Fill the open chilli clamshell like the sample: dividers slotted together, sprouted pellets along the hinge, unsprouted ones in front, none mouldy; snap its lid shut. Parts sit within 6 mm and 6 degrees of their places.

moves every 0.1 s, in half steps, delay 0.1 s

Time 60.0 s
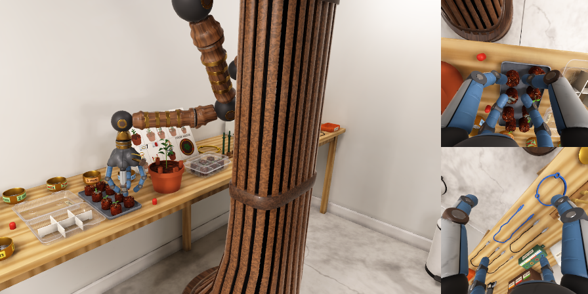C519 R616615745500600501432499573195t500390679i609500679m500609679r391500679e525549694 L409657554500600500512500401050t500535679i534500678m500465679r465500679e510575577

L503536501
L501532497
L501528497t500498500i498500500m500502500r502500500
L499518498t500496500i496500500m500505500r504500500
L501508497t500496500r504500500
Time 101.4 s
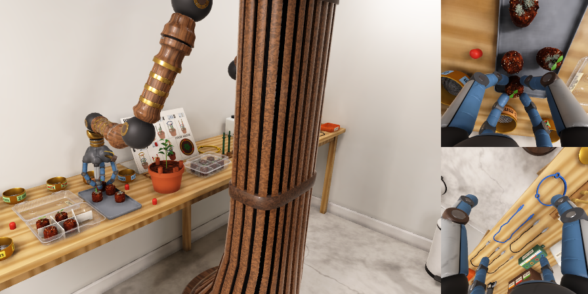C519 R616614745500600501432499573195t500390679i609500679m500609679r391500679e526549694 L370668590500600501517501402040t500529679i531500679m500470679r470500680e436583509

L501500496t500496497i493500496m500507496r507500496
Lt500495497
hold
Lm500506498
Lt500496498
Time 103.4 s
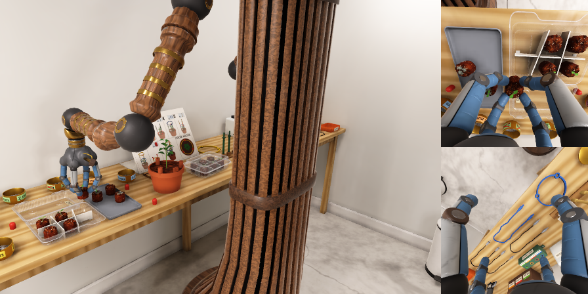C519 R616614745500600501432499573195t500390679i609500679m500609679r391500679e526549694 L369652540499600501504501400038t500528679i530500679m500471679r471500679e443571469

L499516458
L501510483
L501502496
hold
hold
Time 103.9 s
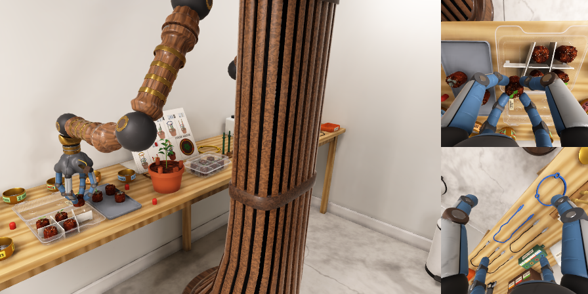C519 R616614745500600501432499573195t500390679i609500679m500609679r391500679e526549694 L368655532500600501502501400038t500528679i530500679m500471679r471500679e446569464

hold
L502522499
L502542499
L499544498
L494536496
L491520490
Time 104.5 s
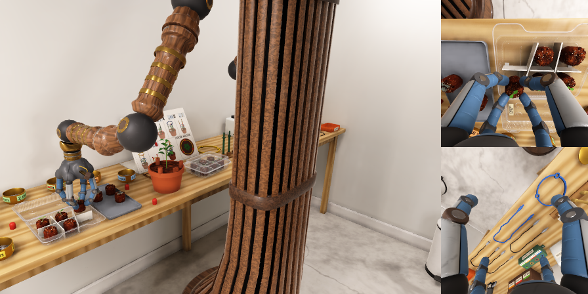C519 R616614745500600501432499573195t500390679i609500679m500609679r391500679e526549694 L368662532500600500502500400038t500528679i530500679m500471679r471500679e446570466

L489506487
L492498490
L501498497
L511500507
L515500514
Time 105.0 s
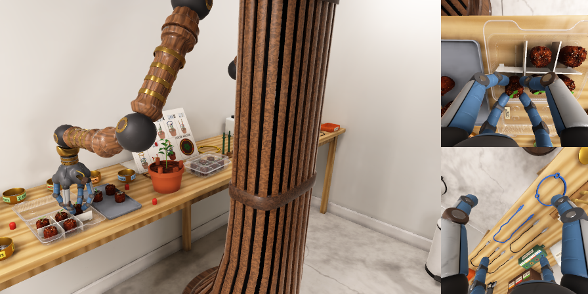C519 R616614745500600501432499573195t500390679i609500679m500609679r391500679e526549694 L366665530500600500502500400038t500528679i530500679m500471679r471500679e445570466

L510500511
hold
hold
hold
L501504497
L503508497
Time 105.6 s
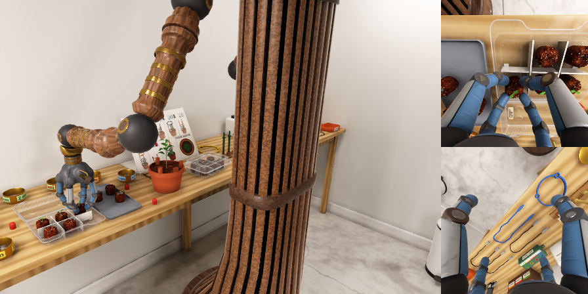C519 R616614745500600501432499573195t500390679i609500679m500609679r391500679e526549694 L368665533500600500502500400038t500528679i530500679m500471679r471500679e446571467

L503510497
L501510497t500497499i495500498m499505498r505501498
Lt500499499i498500499m500502499r502500499
Lt500501500i501500500m500499500r499500500
Lt500501500i501500500m500498500r499500500
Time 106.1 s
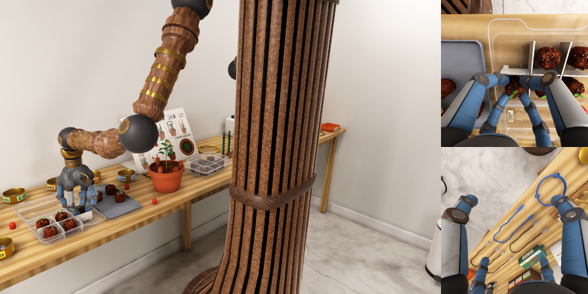C519 R616614745500600501432499573195t500390679i609500679m500609679r391500679e526549694 L368668532500600500502500400039t500529679i530500679m500470679r471500679e446571468

Lt500502500i502500500m500498500r498500500
Lt500502500i502500500m500498500
hold
Lt500501500r499500500
Lt500501500
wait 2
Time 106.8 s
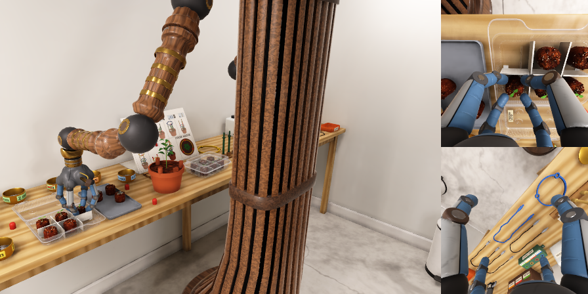C519 R616614745500600501432499573195t500390679i609500679m500609679r391500679e526549694 L368667532500600500502500400045t500532679i533500679m500467679r468500679e446571467

L502474499
L504450505t500502500i502500500m500498500r498500500
L512446536
L522456568500502500500r498500500
L528474592
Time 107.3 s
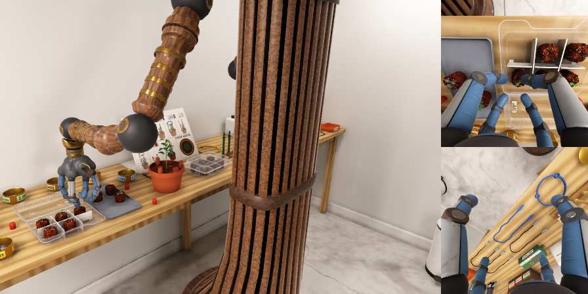C519 R616614745500600501432499573195t500390679i609500679m500609679r391500679e526549694 L370658538500600501502501400049t500534679i534500679m500466679r466500679e446571466

L531492601
L533498607
L532498605
L533500601
L531500595e486522568
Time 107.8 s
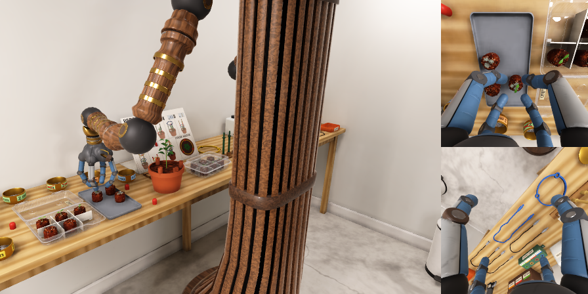C519 R616614745500600501432499573195t500390679i609500679m500609679r391500679e525549694 L378656566500600500501500400049t500534679i535500679m500465679r465500679e442577481

L525500578e486516555
L517500553
L508500525
hold
L501498496
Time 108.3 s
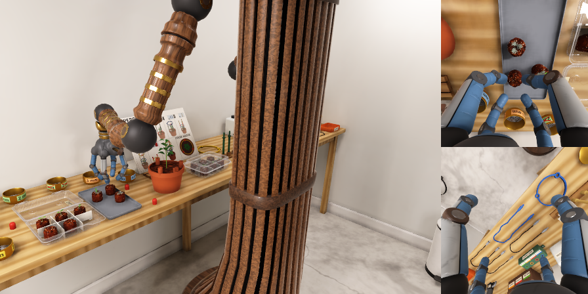C519 R616615745500600500432499573195t500390679i609500679m500609679r391500679e526549694 L383656582500600500501500400049t500534679i535500679m500465679r465500679e440581494

hold
hold
hold
L499516496
L499532496
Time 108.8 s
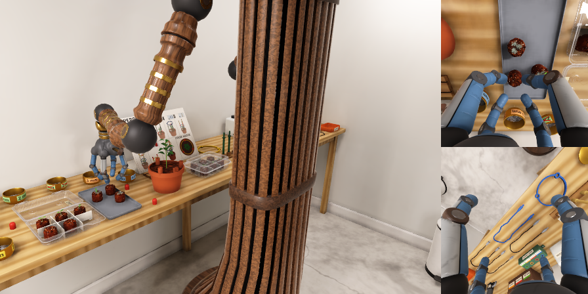C519 R616614745500600501432499573195t500390679i609500679m500609679r391500679e526549694 L383656582500600500501500400049t500534679i535500679m500465679r465500679e440581494

L499538498
L499536496
L499532496
L501526497t500497500i497500500m500504500r503500500
L501516497t500495500i495500500m500506500r505500500
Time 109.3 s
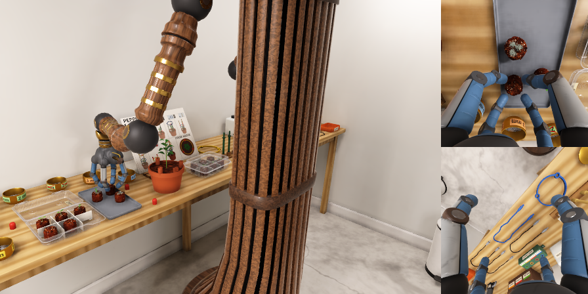C519 R616614745500600501432499573195t500390679i609500679m500609679r391500679e526549694 L382666581500600500501500400049t500534679i535500679m500465679r466500679e441582495

L499506498t500495500i495500500r506500500
Lt500495500i494500500m500506500r506500500
Lt500499500i494500500m500501500r501500500
L501500497t500497499i495500498m500505498r505500498
Lt500496497i494500496m500507496r507500496
Lt500496498i496500497m500506497r506500497
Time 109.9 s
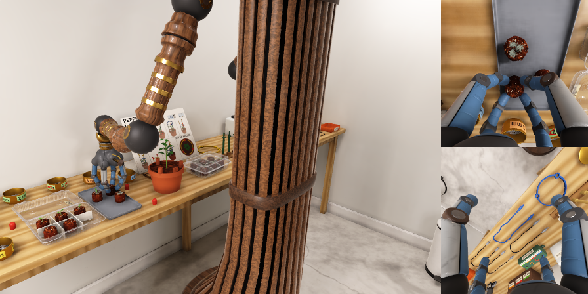C519 R616615745500600501432499573195t500390679i609500679m500609679r391500679e526549694 L383668582500600500501500400039t500529679i529500680m500471680r470500680e441582496

Lt500497499m500505498
L501496497r505500498
L501478497
L501456496
L501434483
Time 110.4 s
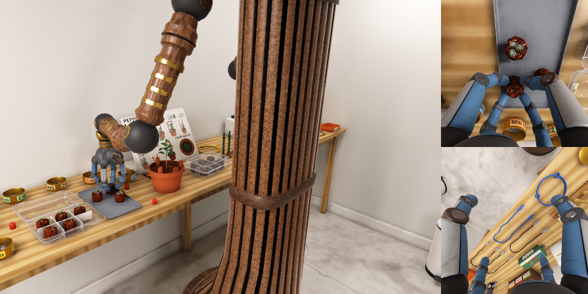C519 R616614745500600501432499573195t500390679i609500679m500609679r391500679e526549694 L383665582500600500501500400039t500529679i530501679m500471679r471500679e441582495

L500424466t500497498m499505498
L498448435i495499498
L498478410t500496498i494499497m499506497r506500497
L498494398e516472425
L498498396e516468427
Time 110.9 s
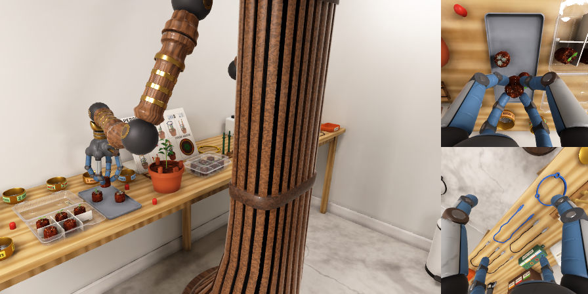C519 R616615745500600501432499573195t500390679i609500679m500609679r391500679e526549695 L382652566499600501502501400038t500529678i530500679m500471679r471500679e443579483

L496500396i495500498e521470430
L496500398e523470436
L498500398e526468437
L498500398e527466441
L499500399e527468447
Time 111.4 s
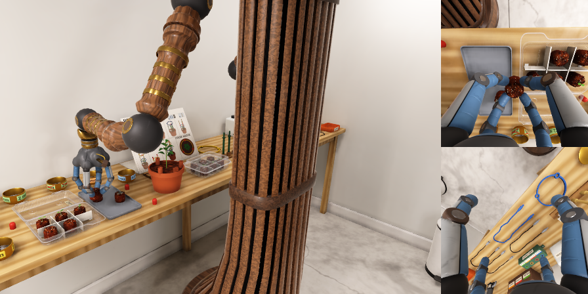C519 R616614745500600501432499573195t500390679i609500679m500609679r391500679e526549694 L381652538499600500501500400038t500529678i530500678m500471679r470500679e450569463

L499500408e527470453
L499508433e518480471
L498516463e507492489
L499512484e501498497
L500504494498498501500e498500501
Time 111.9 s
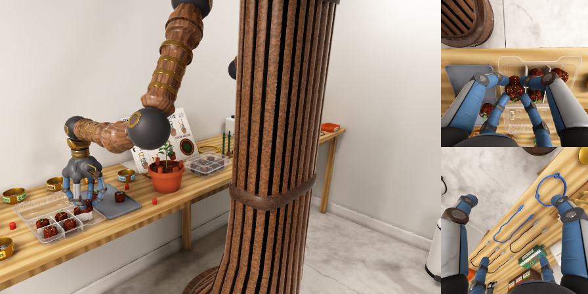C519 R616614745500600501432499573195t500390679i609500679m500609679r391500679e526549694 L381655520500600501501501400038t500529678i530500678m500471679r470500679e457563452

hold
hold
L502498499
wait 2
L503498501
hold
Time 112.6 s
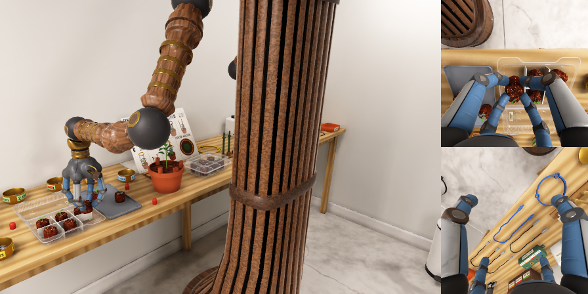C519 R616614745500600501432499573195t500390679i609500679m500609679r391500679e526549694 L381655520499600500502500400038t500529678i530500678m500471679r470500679e457563452

hold
hold
L499522498i495501498m501506498r506499498
L499542498502500499500
L502546499
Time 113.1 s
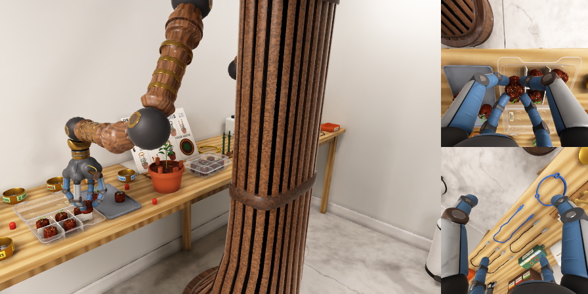C519 R616614745500600501432499573195t500390679i609500679m500609679r391500679e526549694 L381656520500600500502500400038t500529678i530500679m500471679r471500679e457563452

L502538499
L502532499
L502526499t500497499i496500498m499504498r505500498
L502514499t500499499i499500499m500502499r502500499
Lt500501500i501500500m500499500r499500500
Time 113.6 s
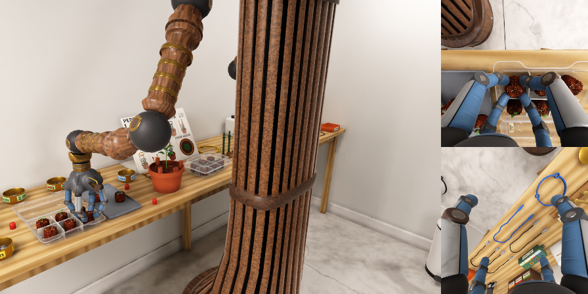C519 R616614745500600501432499573195t500390679i609500679m500609679r391500679e526549694 L381667521500600500502500400038t500529679i530501679m501471679r471500679e457566456

Lt500501500i501500500m500499500r498500500
Lt500502500i502500500m500498500r498500500
hold
hold
hold
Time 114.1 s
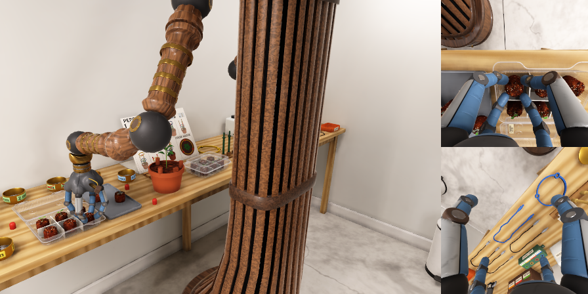C519 R616614745500600501432499573195t500390679i609500679m500609679r391500679e526549694 L381667521500600500502500400043t500532679i532501679m501469679r469500679e457566456

Lm500499500r499500500
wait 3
L501496497
L499478498
L500460500t500501500i500499500m499500500
L500470500e510506505
Le524524524
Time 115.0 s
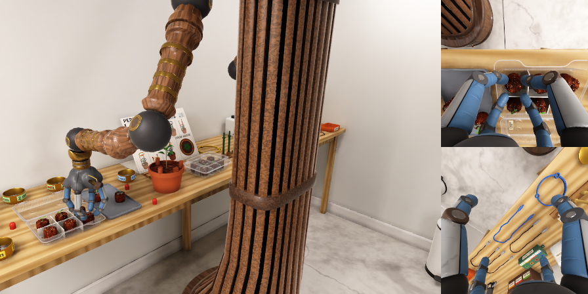C519 R616614745500600501432499573195t500390679i609500679m500609679r391500679e526549694 L380663521500600500502500400045t500532679i533501679m501468679r468500679e457565454

Le529532532
Le530532534
Le529532537
L501498497e527530538
Le526528540
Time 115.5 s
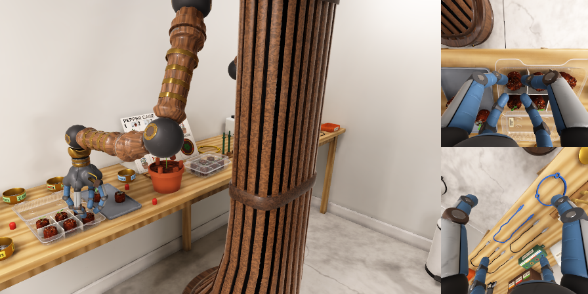C519 R616614745500600501432499573195t500390679i609500679m500609679r391500679e525549694 L380662521500600501502501400045t500533679i533500679m500468679r468500679e465573462

Le524526541
Le522526541
Le522526543
Le521524544
Le518522543
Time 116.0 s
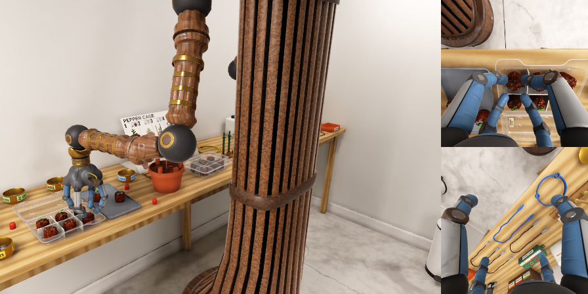C519 R616614745500600501432499573195t500390679i609500679m500609679r391500679e526549694 L381662521500600501502501400045t500533679i533500679m500468679r468500679e473580472

Le516520543
Le514520544
Le514518544
Le512518544
Le510516543
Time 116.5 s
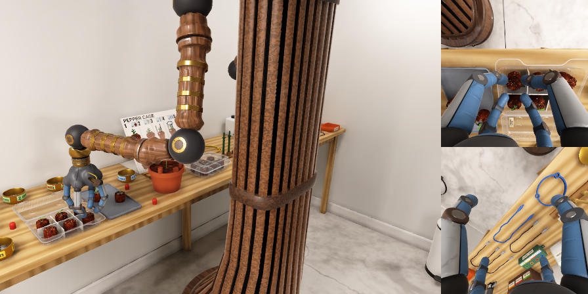C519 R616614745500600501432499573195t500390679i609500679m500609679r391500679e526549694 L381662521500600501502501400045t500533679i533500679m500468679r468500679e478585484

Le509514541
Le507512542
Le507512540
Le506510538
Le504510537
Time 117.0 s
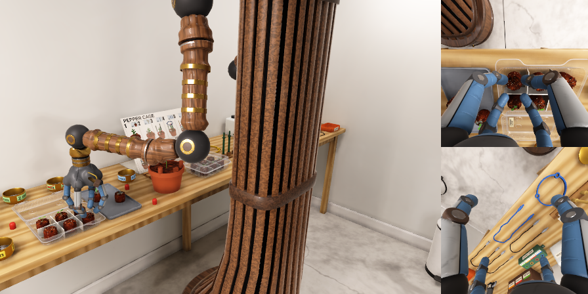C519 R616614745500600501432499573195t500390679i609500679m500609679r391500679e526549694 L381662521500600501502501400045t500533679i533500679m500468679r468500679e482588494

Le503508535
Le502508533
Le502506531
Le501506529
Le500506527
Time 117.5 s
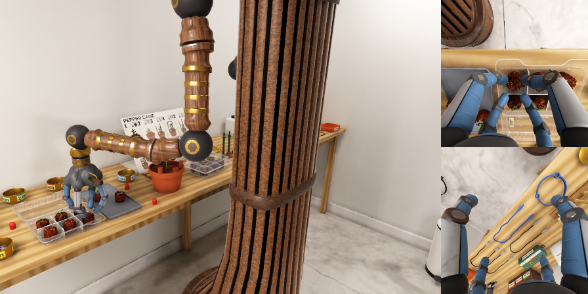C519 R616614745500600501432499573195t500390679i609500679m500609679r391500679e526549694 L381662521500600501502501400045t500533679i533500679m500468679r468500679e483590502

L497498499t500502500i502500500m500498500r498500500e499506528
L477482512e476508542
L450462527m500498500
L427468541
L415488549
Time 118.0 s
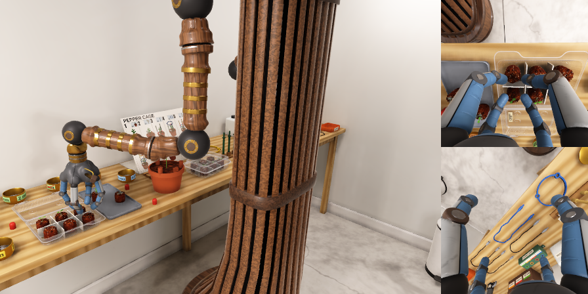C519 R616614745500600501432499573195t500390679i609500679m500609679r391500679e526549694 L375658524500600501502501400049t500535679i534500679m500466679r466500679e479592513

L411498550
L410500548
L411498550
L411498550
L411498550
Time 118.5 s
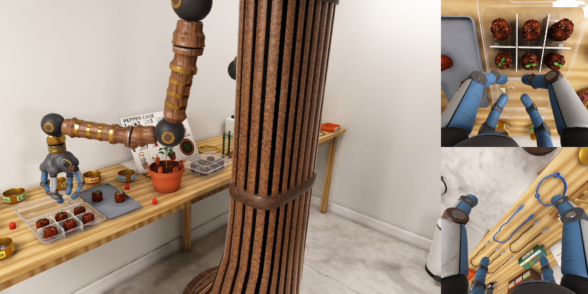C519 R616615745500600500432499573195t500390679i609500679m500609679r391500679e526549694 L351656538501600501502501400049t500535679i535500679m500466679r466500679e455590539

L411500550
L410500548
L414500547
L430498537
L452498526499500503500e449464525
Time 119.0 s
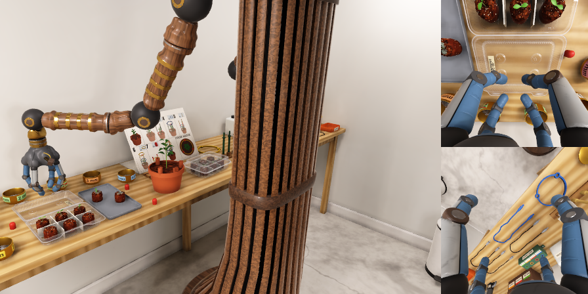C519 R616615745500600500432499573195t500390679i609500679m500609679r391500679e526549695 L327656552501600501502501400049t500535679i535500679m500466679r466500679e430578554

L477500514
hold
L501500497
hold
hold
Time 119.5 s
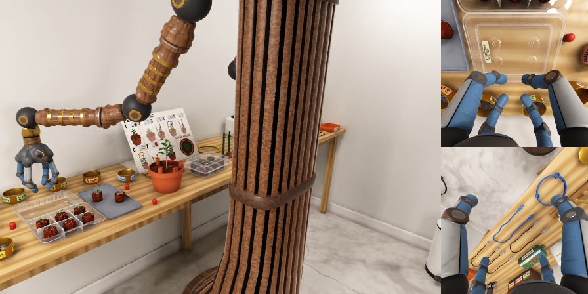C519 R616614745500600501432499573195t500390679i609500679m500609679r391500679e526549694 L320656555500600500502500400049t500535679i535500679m500466679r466500679e424573557

hold
hold
L501502497
hold
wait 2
L501514497
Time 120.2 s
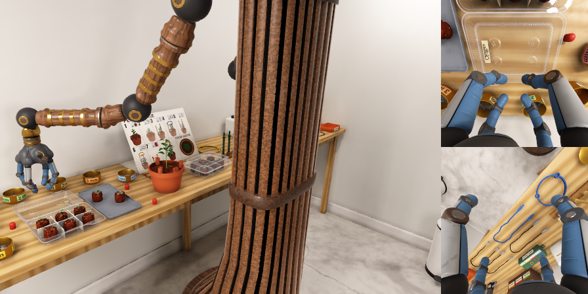C519 R616614745500600501432499573195t500390679i609500679m500609679r391500679e526549694 L320656555500600500502500400049t500535679i535500679m500466679r466500679e424573557

L501532497
L501542497
L501542497
L502540499
L502538499
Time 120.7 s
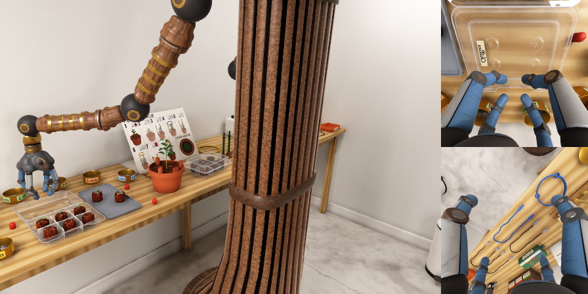C519 R616614745500600501432499573195t500390679i609500679m500609679r391500679e526549694 L320665555500600500502500400049t500535679i535500679m500466679r466500679e422573556

L501532497
L501524497
L504512494
L510500491
L508480493
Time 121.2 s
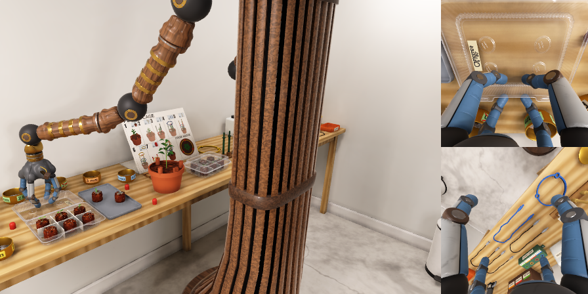C519 R616614745500600501432499573195t500390679i609500679m500609679r391500679e526549695 L320673555500600500502500400049t500535679i535500679m500466679r466500679e420572554

L503464497
L503450497
L504440494
L509434489e514504510
L516428484e516506510
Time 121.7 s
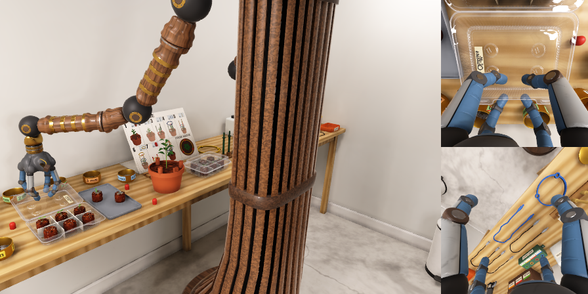C519 R616614745500600501432499573195t500390679i609500679m500609679r391500679e526549694 L322662554499600500502500400050t500535679i535500679m500465679r466500679e425575555

L522426478e518508503
L527426472e518510498
L533432466e519512494
L536436463e520512491
L543442457
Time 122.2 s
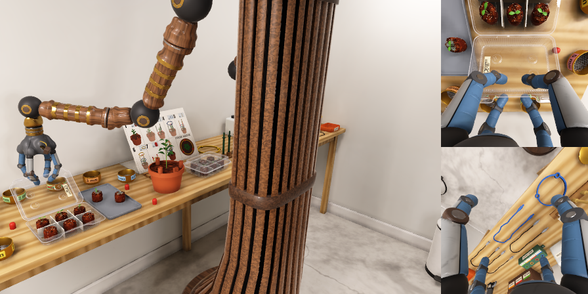C519 R616615745500600501432499573195t500390679i609500679m500609679r391500679e526549694 L328642548499600500502500400050t500535679i535500679m500465679r466500679e432579555

L546446454
L551454450
L554462447
L557472442
L559480441
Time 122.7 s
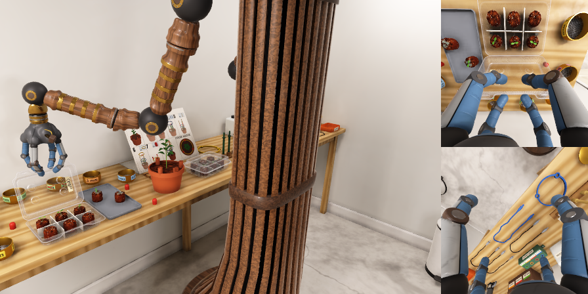C519 R616614745500600501432499573195t500390679i609500679m500609679r391500679e526549694 L341628536499600500502500400050t500535679i535500679m500465679r466500679e441584548

L561488440
L561496440
L560506438
L558514439
L557524442
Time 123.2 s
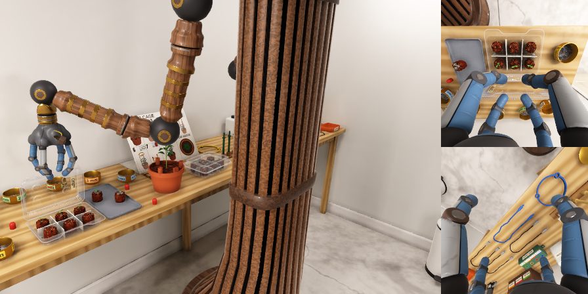C519 R616614745500600501432499573195t500390679i609500679m500609679r391500679e526549694 L357626520499600500502500400050t500535679i535500679m500465679r466500679e454590536

L555532444
L554540447
L551544450
L547552455
L541560459
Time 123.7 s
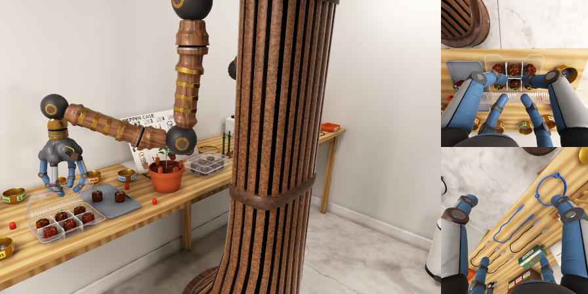C519 R616614745500600501432499573195t500390679i609500679m500609679r391500679e526549694 L372635506500600500502500400050t500535679i535500679m500465679r466500679e471592521

L536566463e551496450
L530568469
L522560476
L514542485
L506502492
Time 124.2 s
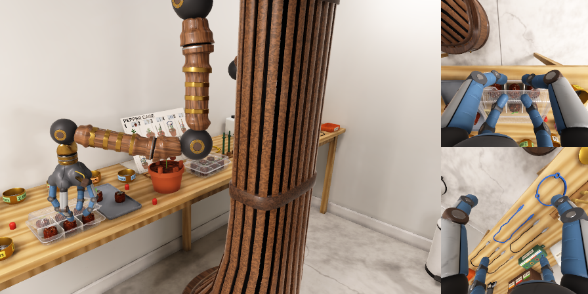C519 R616614745500600501432499573195t500390679i609500679m500609679r391500679e526549694 L381652497500600500502500400050t500535679i535500679m500465679r466500679e483592509

L498466501t500498500i497500500m500503500r503500500
L473460526t500492500i492500500m500509500r509500500
L452476545t500497500i498500499m500502499r502500499
L453508543t500491496i487500494m500514494r514500494
L471534526t500498500i498500500m500503500r503500500
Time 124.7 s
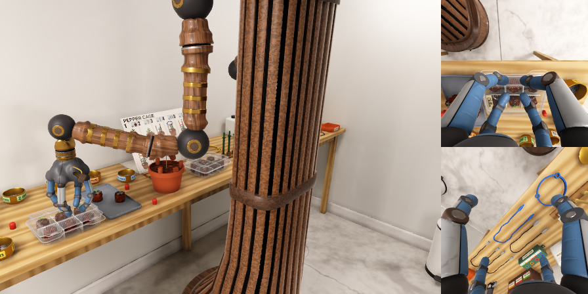C519 R616614745500600501432499573195t500390679i609500679m500609679r391500679e526549694 L376648502500600500502501400039t500529679i530500679m500471679r471500679e478592514

L489540510t500498501i499500502m500502501
L498532501t500500502i501500503m500500502r500500502
L501526497t500497501i497500501
L501526497t500488494i482500491m500518491r518500491
L500526500t500477486i467500478m500533479r533500479
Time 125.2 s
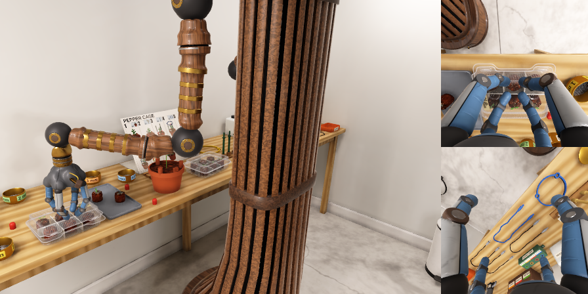C519 R616614745500600501432499573195t500390679i609500679m500609679r391500679e526549694 L372657505500600500502500400030t500526679i526500679m500476678r476500678e475592517

L500526500t500477485i465499476m500532478r532500478
L499518498t500493496i484498490m499513492r513499492
Lt500499500i493497496m498504498r505499498
Li492497496m498505498r506499498
Lt500511506i510497506m498488508r488499508
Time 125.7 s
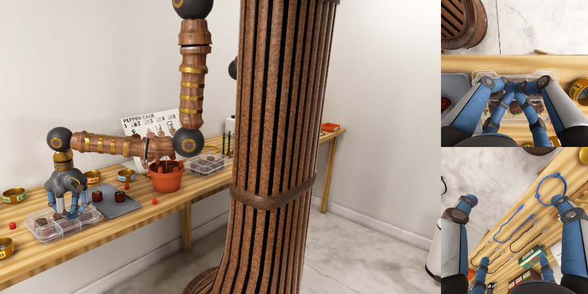C519 R616615745500600500432499573195t500390679i609500679m500609679r391500679e525549694 L372660505500600500502500400001t500513672i512503672m502492670r491501670e476592516

Lt500505503i501497501m498496503r496499503
Lt500497499i492498496m498504498r504499498
L499506498t500504503i510499505m498484508r484499508
L499490498m497481510r481498510
L499472498t500510504i515498506m497475511r475498511
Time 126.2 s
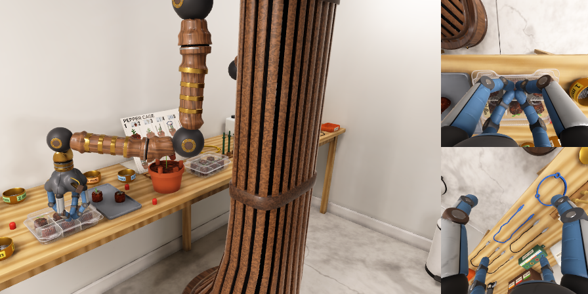C519 R616615745500600501432499573195t500390679i609500679m500609679r391500679e525549694 L372660506500600500502500400007t500517675i515501674m502490671r490501671e475592517

L496450501t500511501i513499502m498473506r473499506
L493428504t500514500i514500500m500483500r483500500
L490422508t500517500i515500500m501489498r489500498
L487428511t500513500i512500500m501495498r495500498
L487444511
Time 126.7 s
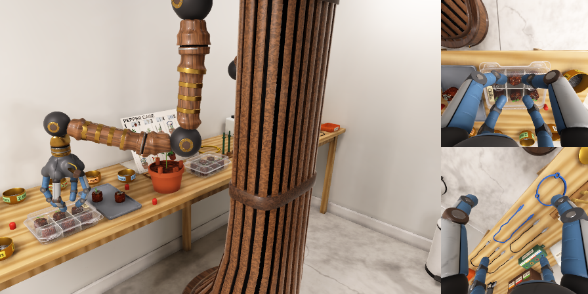C519 R616614745500600501432499573195t500390679i609500679m500609679r391500679e526549694 L370645507499600500502500400060t500537679i537500679m499458680r458500680e473593519

L490464508
L496484501
L499494498
hold
hold
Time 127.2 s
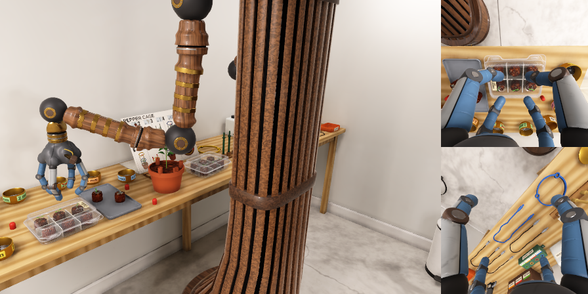C519 R616614745500600501432499573195t500390679i609500679m500609679r391500679e526549694 L368637509500600500502500400070t500545679i544500679m500455679r455500679e468592523

hold
hold
hold
hold
hold
